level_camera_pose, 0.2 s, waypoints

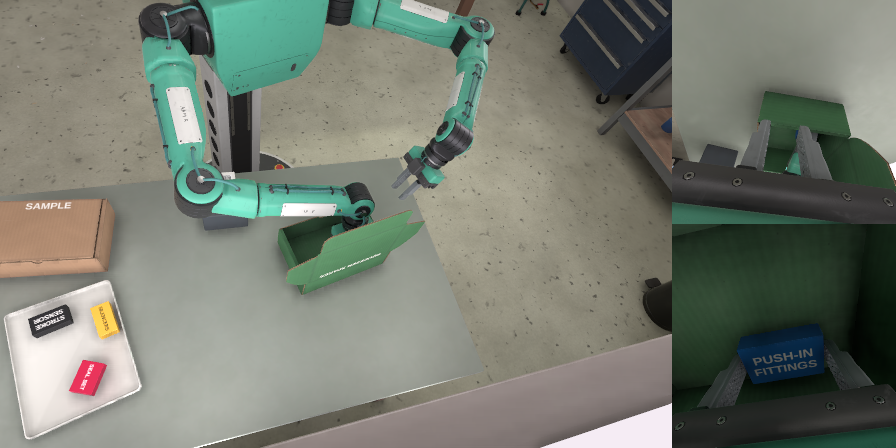R 220 1032 523, 10 97 -23, 90 0 43, 84. L 339 905 672, -42 88 -21, 44 -1 -90, 30. Base. Camera 1058, 15 85 51, 99 -17 0
R555758381510597477590500543084 L585726418458588479544499410030 B500500500

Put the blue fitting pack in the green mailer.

R555759381510597477590501543093 L585727418459589479544499410030
